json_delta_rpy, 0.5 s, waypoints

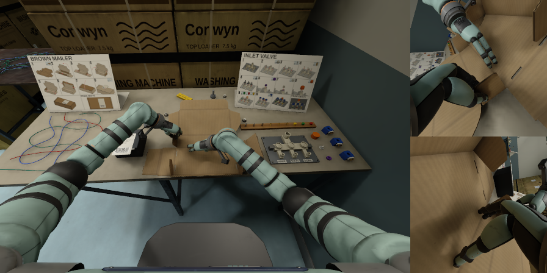R 490 23 893, 47 4 -88, -2 100 3, 81, tips 14 -11 103, 21 90 104, 4 90 105. L 532 143 933, 21 1 -98, -2 100 1, 0, tips 12 -34 104, 18 -44 106, 3 -44 104. Base. Head 0 49. Camera 85 1 1481, 63 0 -77, 0 -100 0

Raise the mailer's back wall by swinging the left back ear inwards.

{"right": {"position": {"x": 1.6, "y": -4.4, "z": -11.0}, "rotation": {"roll": -2.0, "pitch": 0.2, "yaw": -0.3}, "grip": 0.92, "thumb": {"thumb_x": 2.0, "thumb_y": 6.0, "thumb_z": 2.0}, "index": {"index_x": 0.5, "index_y": -16.6, "index_z": 3.6}, "middle": {"middle_x": 0.0, "middle_y": 0.2, "middle_z": 0.0}}, "left": {"position": {"x": -35.0, "y": -0.8, "z": 1.6}, "rotation": {"roll": -0.2, "pitch": -16.8, "yaw": -0.3}, "thumb": {"thumb_x": 4.3, "thumb_y": -28.3, "thumb_z": -14.9}, "index": {"index_x": -2.0, "index_y": 20.9, "index_z": -10.6}, "middle": {"middle_x": 1.0, "middle_y": 7.0, "middle_z": -3.8}}, "base": {"forward": 0.2, "left": -0.1, "turn_left": 0.0}, "head": {"pan": 0.0, "tilt": 0.2}}
